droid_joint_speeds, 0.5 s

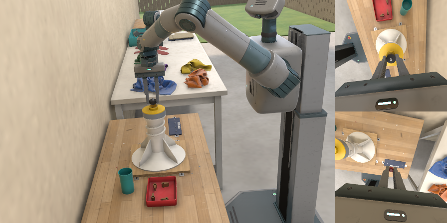R joints 117 46 -96 106 -69 97 59, 555 -248 363, 0 0 -100, 3 -100 0, 15. L joints 134 10 -131 98 134 -62 149, 575 35 307, 0 1 -100, 100 -2 0, 32. Torso joints 633. Base. Camera 495 1434 869, 1 -91 -41, -100 2 -8

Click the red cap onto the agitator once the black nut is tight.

[0.00, 0.00, 0.00, 0.00, 0.00, 0.00, 0.00, 1.00, -0.32, 0.18, 0.49, -0.01, -0.40, -0.38, -1.88, 1.00, -0.001, 0.000, 0.000, 0.000]
